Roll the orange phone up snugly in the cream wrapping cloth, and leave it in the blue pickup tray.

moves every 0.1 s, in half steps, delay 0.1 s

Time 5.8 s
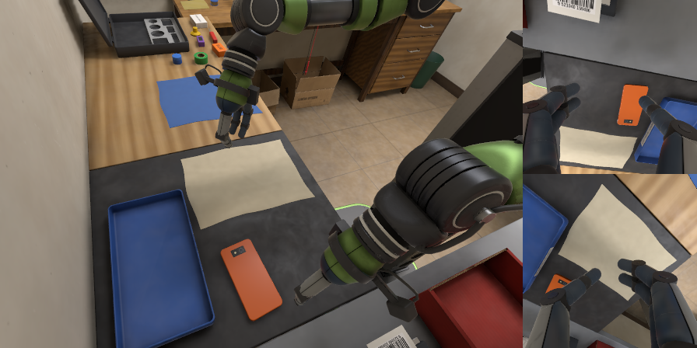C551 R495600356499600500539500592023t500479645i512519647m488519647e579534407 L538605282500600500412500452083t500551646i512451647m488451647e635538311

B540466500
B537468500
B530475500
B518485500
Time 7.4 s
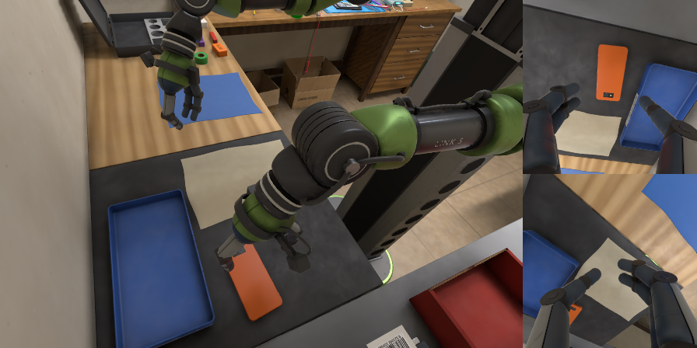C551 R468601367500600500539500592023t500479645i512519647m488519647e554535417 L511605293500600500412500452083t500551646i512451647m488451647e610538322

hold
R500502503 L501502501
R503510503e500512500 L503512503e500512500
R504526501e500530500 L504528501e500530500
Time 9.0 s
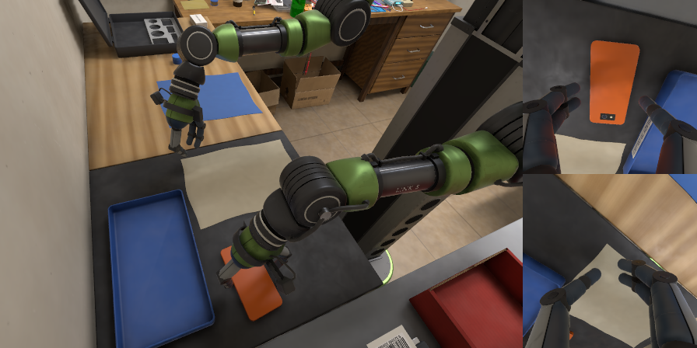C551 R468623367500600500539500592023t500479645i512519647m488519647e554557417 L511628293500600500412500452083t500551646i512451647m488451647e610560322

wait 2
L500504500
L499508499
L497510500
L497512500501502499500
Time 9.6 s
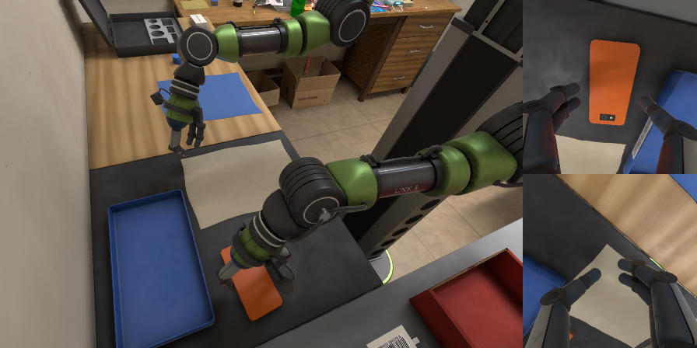C551 R468624367500600500539500592023t500479645i512519647m488519647e554557417 L511629293500600500412500452083t500551646i512451647m488451647e610561322

L499512501
L499512501
L499512501
L500512500
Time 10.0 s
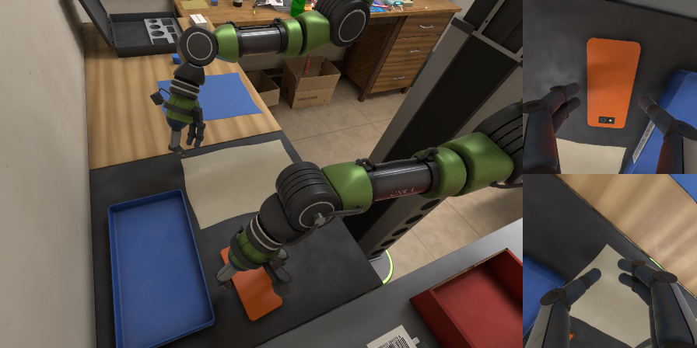C551 R468624367500600500539500592023t500479645i512519647m488519647e554557417 L510631293501600501412501452083t500551646i512451647m488451647e608560322

L500512500
L501514501
L501514501
L501514501
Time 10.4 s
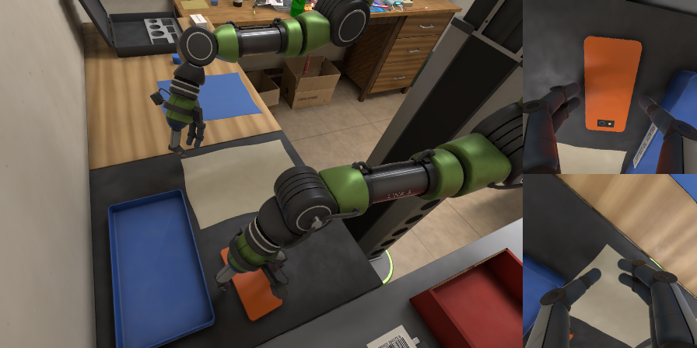C551 R468624367500600500539500592023t500479645i512519647m488519647e554557417 L510633293501600501412501452083t500551646i512451647m488451647e608560321

L501510501
L503510500
L503508500
L503508500
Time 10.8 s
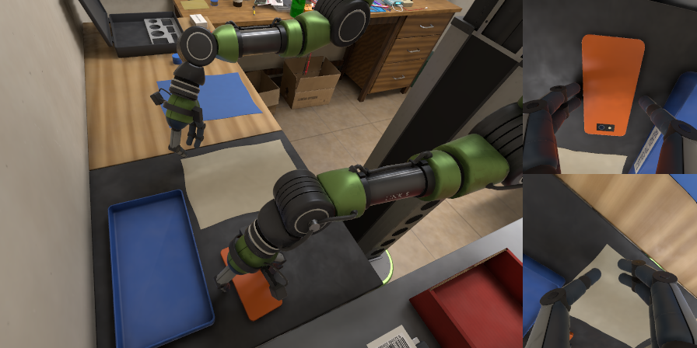C551 R468624367500600500539500592023t500479645i512519647m488519647e554557417 L510635293501600501412501452083t500551646i512451647m488451647e607560321

L501498501
L503498500t500501500
hold
hold
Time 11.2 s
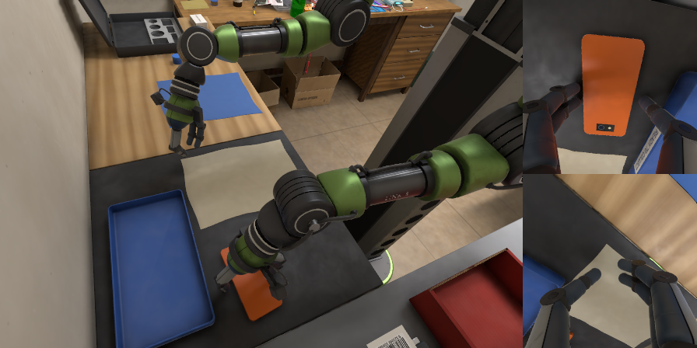C551 R468624367500600500539500592023t500479645i512519647m488519647e554557417 L510635293501600501412501452083t500551646i512450647m488450647e607560321

hold
hold
L504502501
L501506501
L501506501
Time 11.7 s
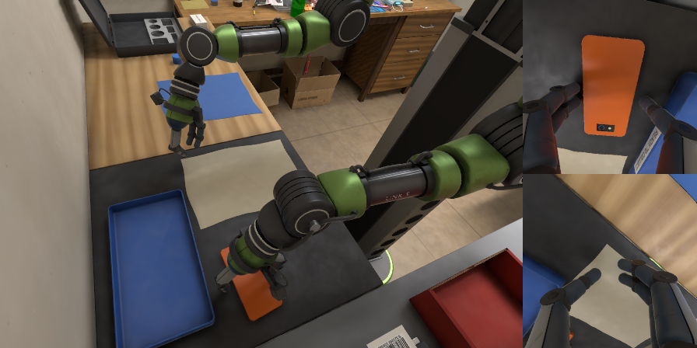C551 R468624367500600500539500592023t500479645i512519647m488519647e554557417 L510635293501600501412501452083t500551646i512450647m488450647e607560321

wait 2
Lt500496500i500504500m500504500
Lt500495500i500505500m500505500
hold
Lt500494500i500505500m500505500
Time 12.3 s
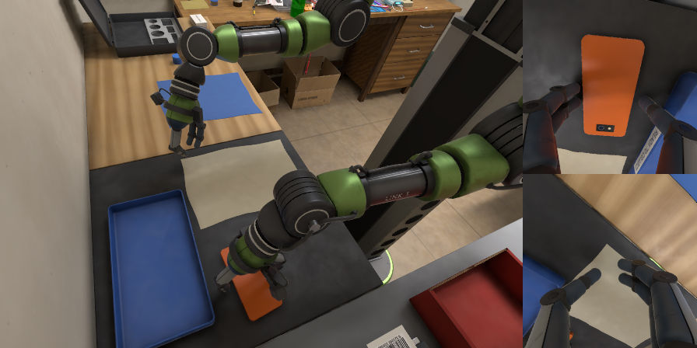C551 R468624367500600500539500592023t500479645i512519647m488519647e554557417 L510635293501600501412501452081t500550645i512451646m488451646e607560321

Li500505500m500505500
Lt500494500i500505500m500505500
Lt500494500i500505500m500505500
Li500506500m500505500
Lt500494500m500506500
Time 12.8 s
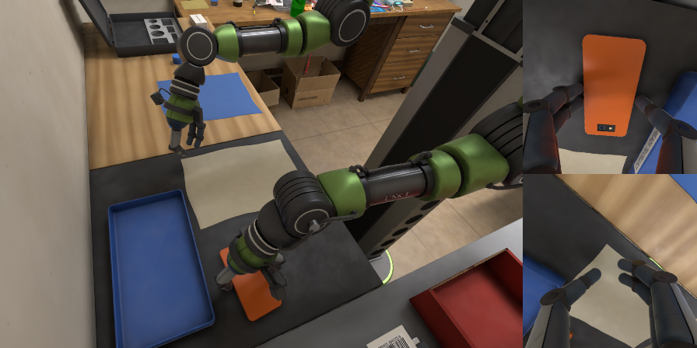C551 R468624367500600500539500592023t500479645i512519647m488519647e554557417 L510635293501600501412501452072t500545645i512456646m488456646e607560321

Li500505500
Lt500497500i500502500m500502500
Lt500492500i500506500m500506500
Lt500487499i500510500m500510500
Lt500485499i500511500m500511500
Lt500485498i500512499m500512499
L504504501
L504500501
L503492503
L502480507
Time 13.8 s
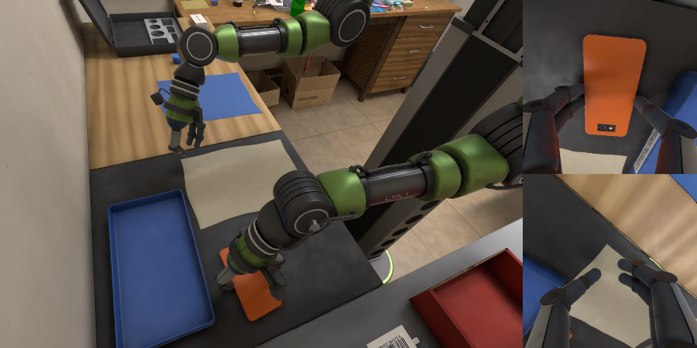C551 R468624367500600500539500592023t500479645i512519647m488519647e554557417 L510635293501600501412501452067t500542645i512458646m488458646e607560321

L498462517
L493448531
L487448553500502500500
L483460572500504500500
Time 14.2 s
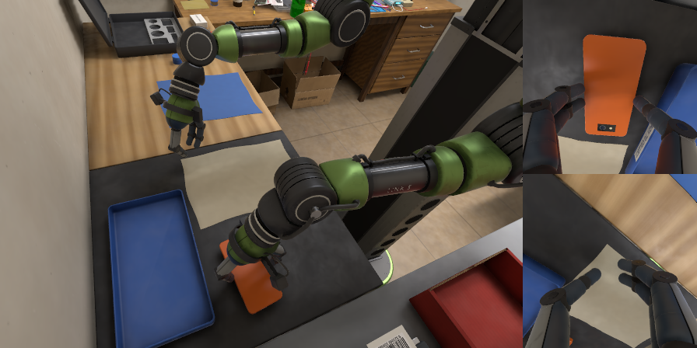C551 R468624367500600500539500592023t500479645i512519647m488519647e554557417 L509630296501600501412501453067t500542645i512458646m488458646e608561322

L477476590500506500500
L475490602500506500500
L474496609500506500500
L475500613500506500500
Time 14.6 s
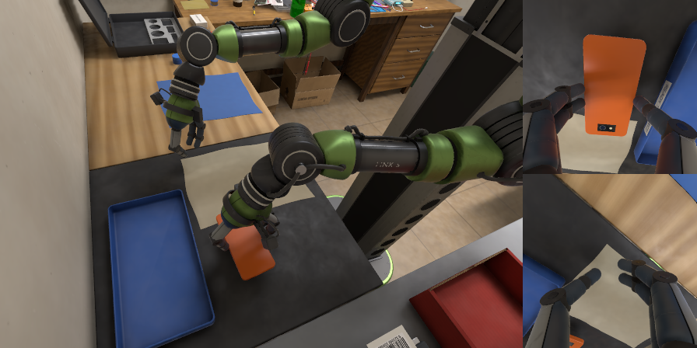C551 R468624367500600500539500592023t500479645i512519647m488519647e554557417 L506626311501600500411501455067t500542645i512458646m488458646e607560322

L475500613
L474500612501506501500
L474500612
L474500612503506500500
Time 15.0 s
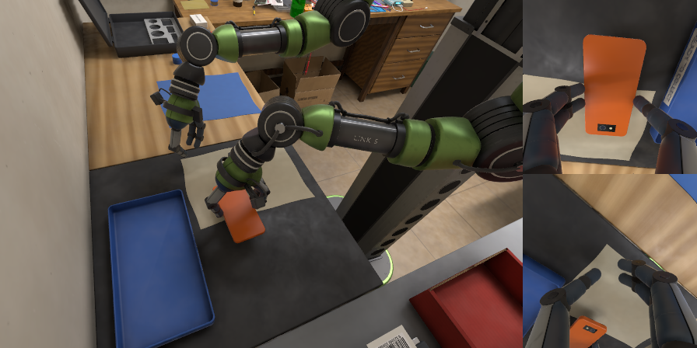C551 R468624367500600500539500592023t500479645i512519647m488519647e554557417 L501626329501600500409501458067t500542645i512458646m488458646e602560323

L476506603501506499500
L480512593
L484524574500504500500
L488534557
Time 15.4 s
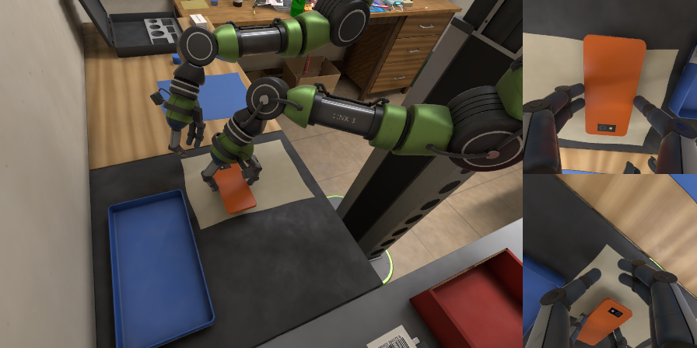C551 R468624367500600500539500592023t500479645i512519647m488519647e554557417 L497628346502600500408501461067t500542645i512458646m488458646e595559327

L492534539501502501500
L497530524
L499520513
L502514504
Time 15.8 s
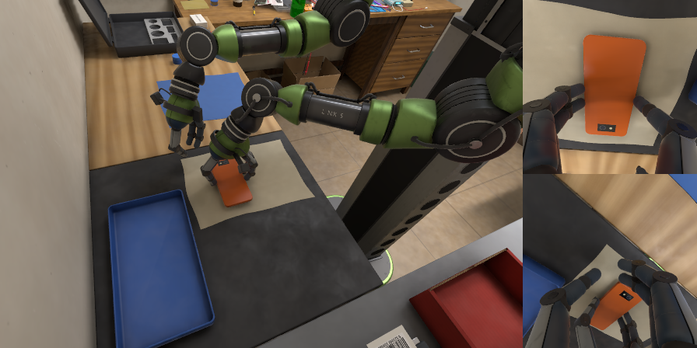C551 R468624367500600500539500592023t500479645i512519647m488519647e554557417 L495634353501600500408501462067t500542645i512458646m488458646e590558330

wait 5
Lt500487499i500511499m500510499
Lt500495500i500504500m500504500
Lt500504500i500497500m500497500
Lt500507500i500495500m500495500
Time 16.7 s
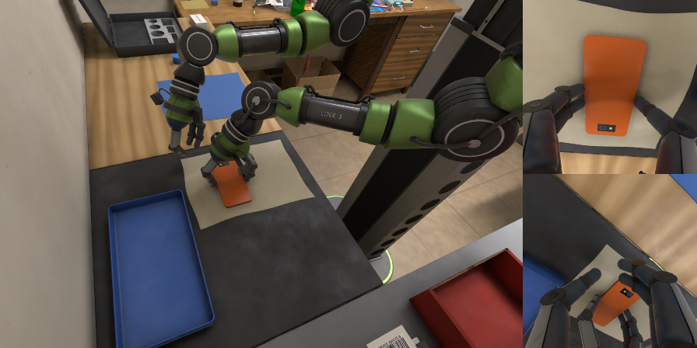C551 R468624367500600500539500592023t500479645i512519647m488519647e554557417 L495635353501600501408501462067t500542645i512457646m488457646e590558330

Lt500507500i500495500m500494500
Lm500496500
Lt500502500
hold
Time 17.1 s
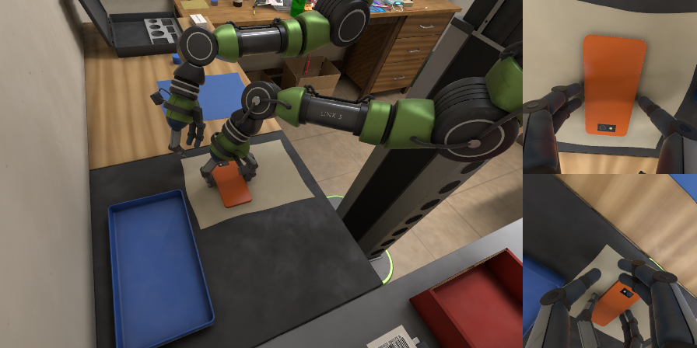C551 R468624367500600500539500592023t500479645i512519647m488519647e554557417 L495635353501600501408501462080t500550645i512452646m488452646e590558330

L501492501
L500482500t500499500
L500470500
L501464499
L504468498
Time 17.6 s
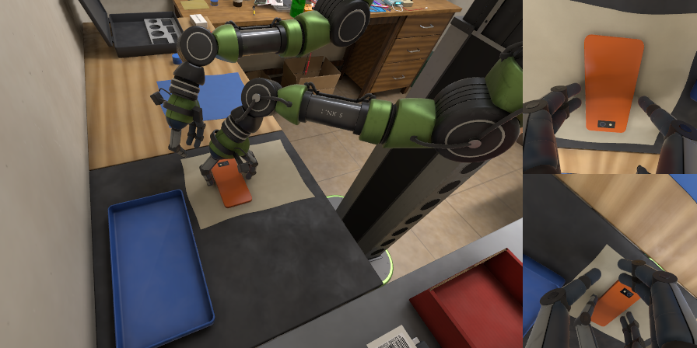C551 R468624367500600500539500592023t500479645i512519647m488519647e554557417 L495633353501600501408501462080t500549645i512452646m488452646e590558330

hold
hold
hold
hold
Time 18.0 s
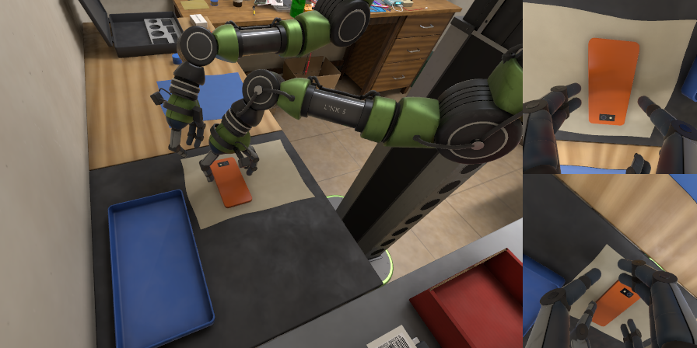C551 R468624367500600500539500592023t500479645i512519647m488519647e554557417 L495629353501600501408501462080t500549645i512452646m488452646e591558330

L498496496500494500500t500491500i500509500m500509500
L495492490500486500500t500487500i500512500m500512500
L491488481500470500500t500487500i500512500m500512500
L487484472500458500500t500488500i500512500m500512500
L486482465499446501500t500488500i500512500m500512500
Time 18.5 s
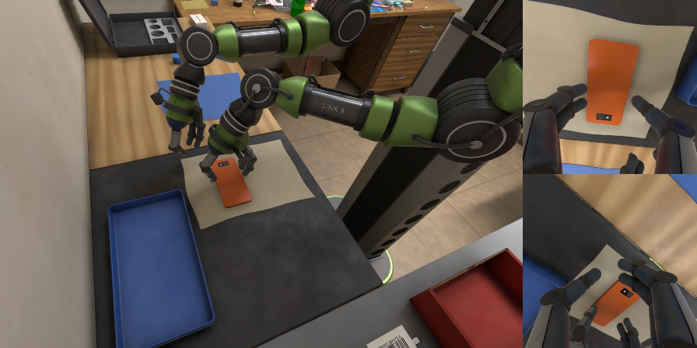C551 R468624367500600500539500592023t500479645i512519647m488519647e554557417 L495628352501600501411501455058t500538645i512462646m488462646e590558330

L483482463499442501500t500489500i500512500m500512500
L484486461500438500500t500490500i500511500m500512500
L481490461500438500500t500497499i500503499m500503499
L481494458500436500500t500498500i500502500m500502500
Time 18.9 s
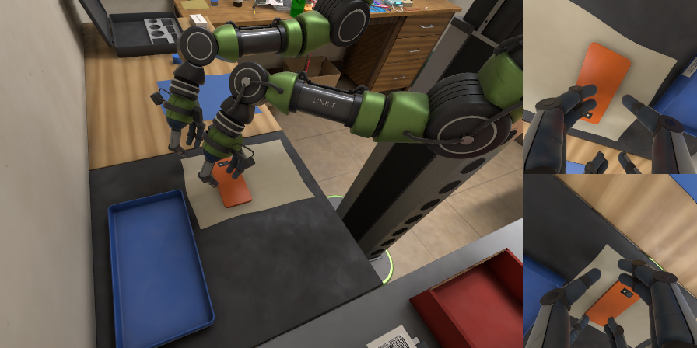C551 R468624367500600500539500592023t500479645i512519647m488519647e554557417 L492626346500600501429501429031t500524645i512476647m488475647e585557331

L481496458500436500500t500498500i500502500m500502500
L481498458499436499500t500493499i500506499m500506499
L481498458499436499500t500500501i500501500m500501500
L481498458499436499500t500495499i500504499m500504499
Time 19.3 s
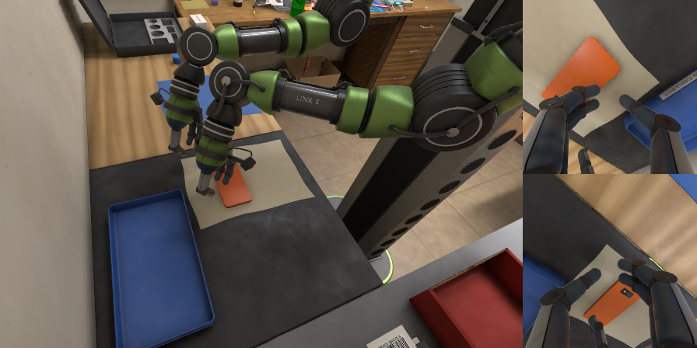C551 R468624367500600500539500592023t500479645i512519647m488519647e554557417 L488625339500600502460502408024t500521645i512479646m488479646e577554332

L481498458500436500500t500502501i500500501m500500501
L483498460500436500500
L483498460500436500500
L483498460500438500500
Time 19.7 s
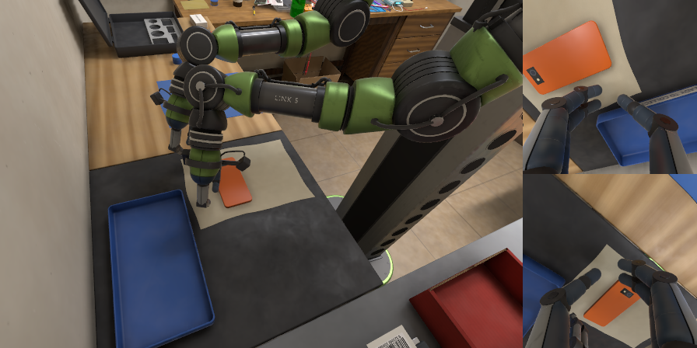C551 R468624367500600500539500592023t500479645i512519647m488519647e554557417 L485625332500600502496502400022t500520645i512481646m488481646e568550331

L484498461500442500500
L487498469500454500500
L492498476500466500500
hold
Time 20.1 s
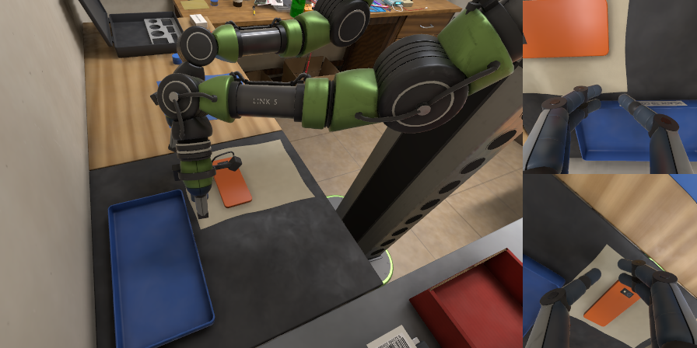C551 R468624367500600500539500592023t500479645i512519647m488519647e554557417 L481625326499600502530502405023t500521646i512480647m488480647e559545330

hold
hold
hold
R500510497 L501508501
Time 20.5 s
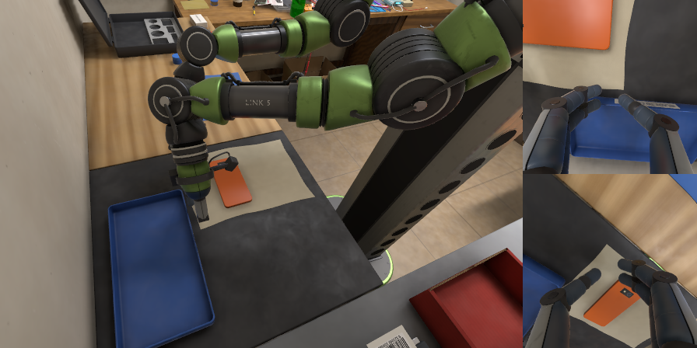C551 R468624367500600500539500592023t500479645i512519647m488519647e554557417 L481625325499600502537502407023t500521646i512480647m488480647e557543329

R497526494503500500500 L501520501
R495542493 L503534503500498500500
R495552493504500498500 L503542503
R497550497 L503542503
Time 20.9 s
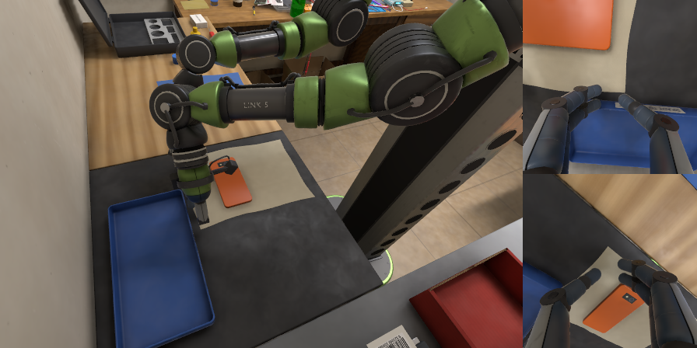C551 R467628366500600501539499592023t500479645i512519647m488519647e553557417 L481629325499600502538502407023t500521646i512480647m488480647e555542330

R500542500 L503536500500500500500
R500526500 L503526500
R503516500 L503516500
hold
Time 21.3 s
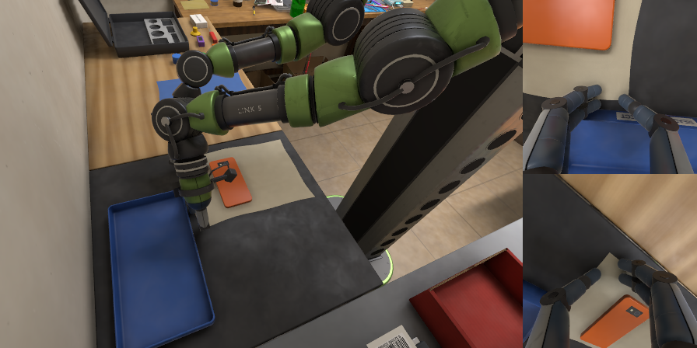C551 R467635366501600502539498592023t500479645i512519647m488519647e550556415 L481635325499600501538502408023t500521645i512480647m488480647e551538330

hold
R503506500t500499501i500501500m500501500
hold
Li500499500
Lt500501501
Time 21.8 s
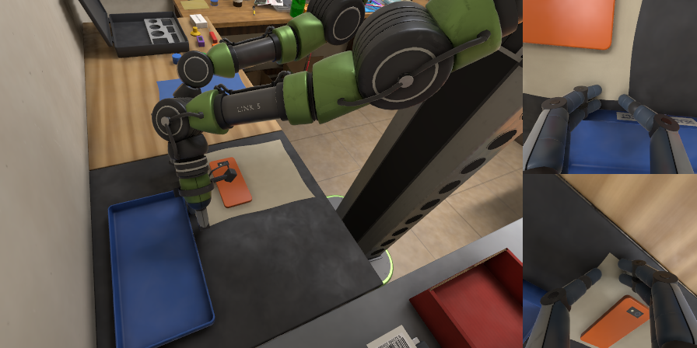C551 R467635366500600502539498592023t500480645i512520647m488520647e549556415 L481635325499600501538501408023t500521645i512480647m488480647e549537331

Rt500504501i500495500m500495500 L504506501t500496501i500505500m500505500
R504506498 L503506506t500496500
R506506497t500504500i500495500m500495500 L502506507t500495500m500506500
Rt500505500i500495500m500495500 L502506507t500495500i500505500m500506500
R507506498t500505500i500495500m500495500 L502506507i500505500m500506500
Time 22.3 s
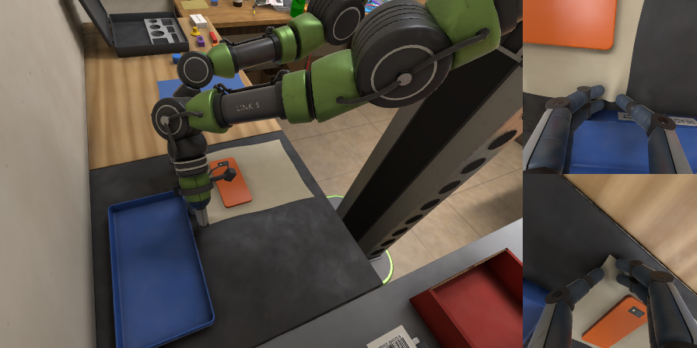C551 R467635365500600501539499592014t500484645i512515647m488515647e549556415 L480635326499600501538501408013t500516645i512485646m488486647e548536331

R507506498i500495500m500495500 Lt500496501i500505500m500505500
R507506498t500504500i500495500m500495500 L503506506t500496501i500505500m500506500
R506506497t500504500i500495500m500495500 Lt500496501i500505500m500505500
Rt500504500i500495500m500495500 L504506504t500496500i500505500m500506500
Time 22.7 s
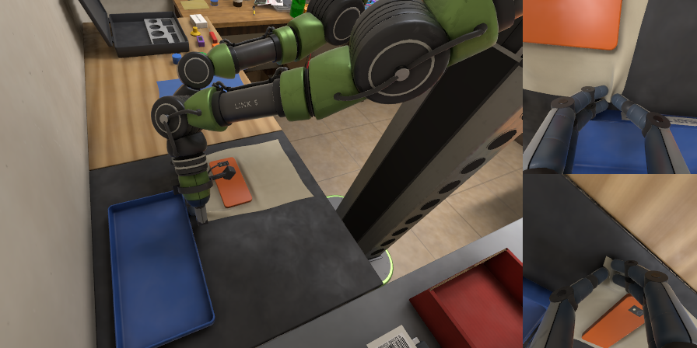C551 R467635365500600501539498592003t500490645i512509646m488510647e549556415 L480635327499600501538501408002t500510645i512490647m488492647e547536331

Rt500504500i500495500m500495500 Lt500496500i500505500m500506500
Rt500504500i500496500m500495500 Lt500496501i500505500m500506500
Rt500500501i500495500m500495500 Lt500496501i500505500
Rt500499500i500495500m500494500 Lt500495500i500506500
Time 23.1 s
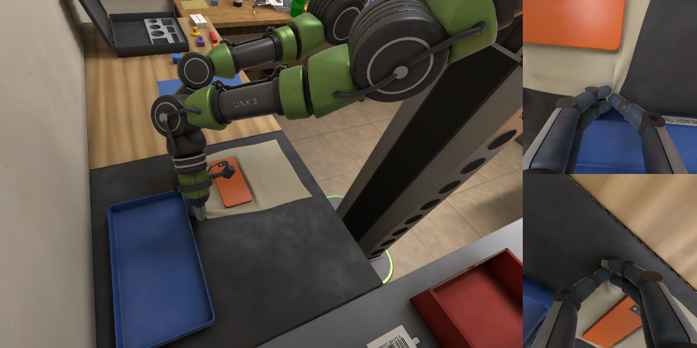C551 R467635364500600501539498592000t500492646i512505647m488505647e549556415 L479635327499600501538502408000t500506646i512493647m488496648e547535332

Rt500507497i500495497m500495497 Lt500496498i500504498m500505498
R504506501t500514494i500490495m500490495 L507506498t500490495i500509496m500510495
R504502501500498500500t500519491i500487493m500488493 L507502498500502500500t500484491i500514493m500515492
R506496503500494500500i500487494 L508494500500506500500t500482491i500516493m500515492
R509490502500492500500 L510486501500508500500i500515493m500514493
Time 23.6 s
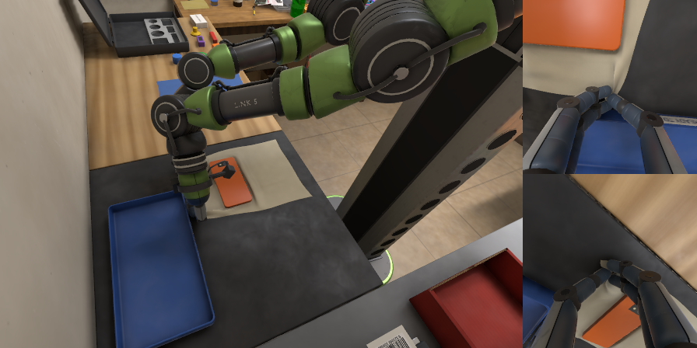C551 R467635364501600501538498592000t500493645i512504647m488504647e549556415 L480635327499600502538502407000t500504645i512494647m488498647e548536332

R509486502500488500500 L511480502500512500500
R510482501500484500500 L512476505500514500500
R507484501500486500500 L512482505500514500500t500484491
R504490501500490500500 L509488502
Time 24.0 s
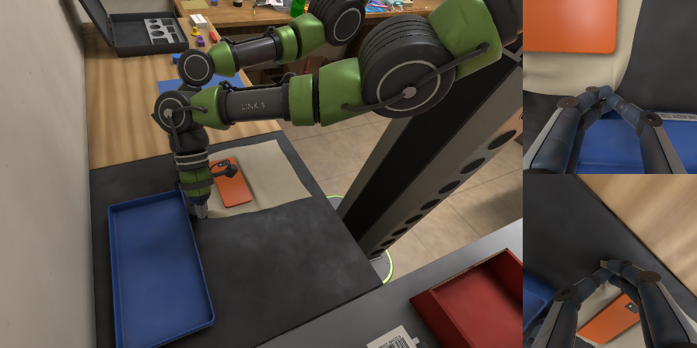C551 R468633365500600501533498595000t500493645i512504647m488504647e551556415 L481633327499600502532502405000t500503645i512494647m488499647e554541331

hold
hold
hold
R503498500
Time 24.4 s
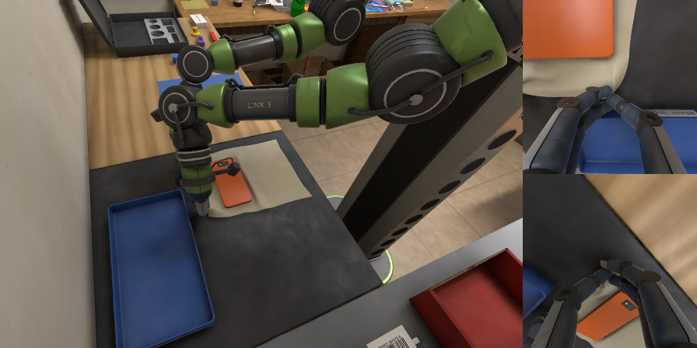C551 R469632365501600501528498596000t500493645i512504647m488504647e550556415 L481631328499600502529502404000t500503645i512494647m488499647e556543331

hold
hold
hold
hold
hold
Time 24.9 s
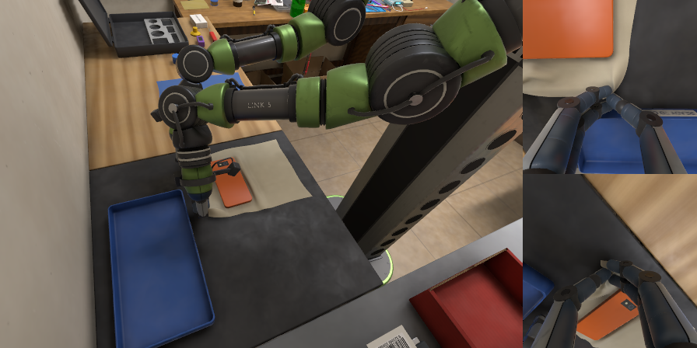C551 R469632365501600501528498596000t500493645i512504647m488504647e551556415 L482631328499600502529502404000t500503645i512494647m488499647e556543331

R506494500500490500500 L507492501500508500500
R510488501500478500500 L514486505499520501500
R517482505500458500500 L526480510499538501500
R524478506499440499500 L535476515497554500500
R529478507499428499500 L539474517497564500500
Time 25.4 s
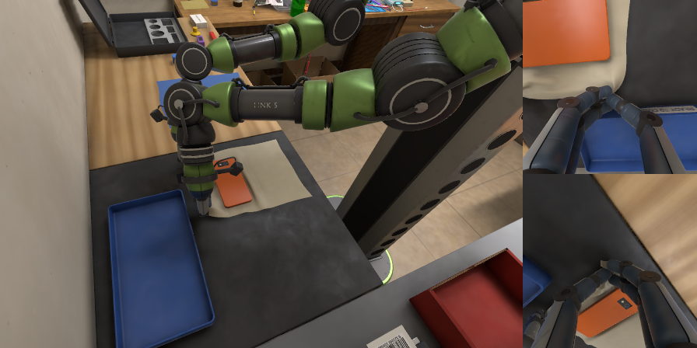C551 R470631365500600502518498598000t500493645i512504647m488504647e550556416 L483630329499600501519502402000t500503645i512494647m488499647e561546331

R529480507499424499500 L540476518497568500500
R529484507499422499500 L540482518499570501500
R529488507499422499500 L541488521500570500500
R529492507500420497500 L540494518500570500500
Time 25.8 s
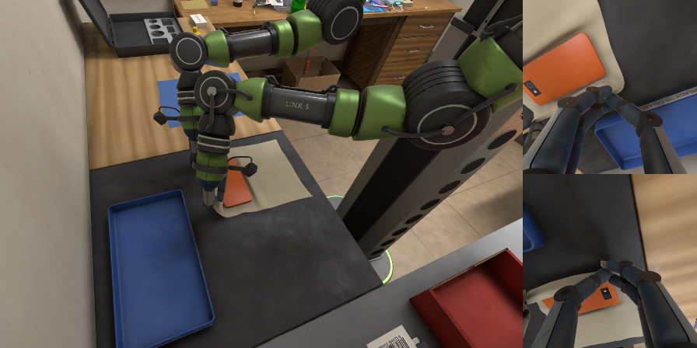C551 R474628366500600501476499597000t500493645i512504647m488504647e549556416 L489626332500600500481500402000t500503645i512495647m488499647e576553330

R529496507500422497500 L540498518500570500500
R529500507499422499500t500516492 L542504519499570501500
R530506509499422499500 L541508521499570501500
R529512507500424500500 L539518519499568501500
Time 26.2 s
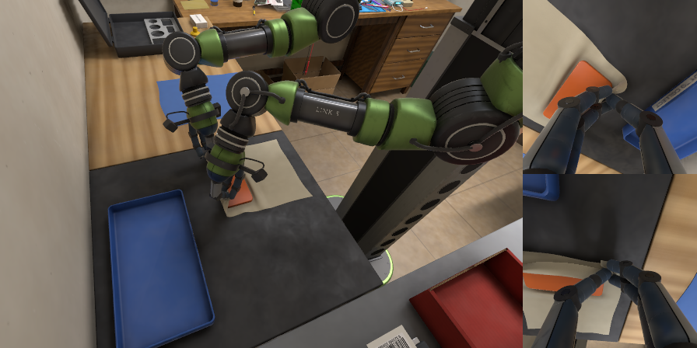C551 R479627368500600501435500576000t500493645i512504647m488504647e546554414 L496625335500600500444500417000t500503645i512495647m488499647e589558328

R529520507500428500500 L536528517500562500500
R522522506501444499500 L529532513500550500500
R517520505501462499500 L522530509500534500500
R509514502501480499500
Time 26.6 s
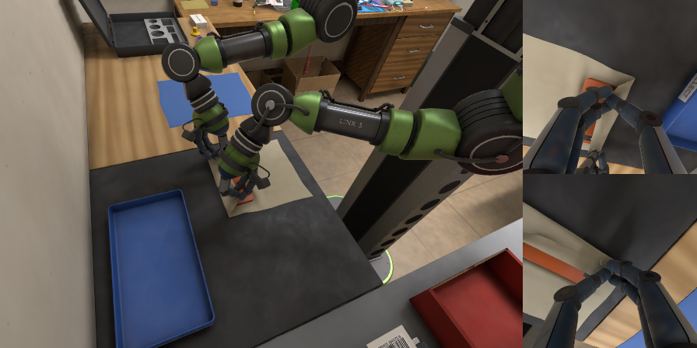C551 R483630369500600500410500544000t500493645i512504647m488504647e544553412 L501629338500600499418500443000t500503645i512495647m488499647e598560326

L507510501
hold
hold
hold
